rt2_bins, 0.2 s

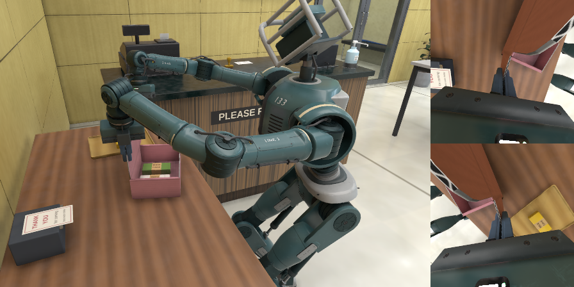R 587 -151 180, 3 20 -98, 98 -18 0, 2. L 588 145 178, 4 -20 -98, -98 -18 0, 2. Base. Camera 417 917 615, -10 -88 -46, -99 10 2

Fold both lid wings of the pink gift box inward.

0 123 130 128 128 128 100 248 123 127 128 128 128 156 246 128 128 128
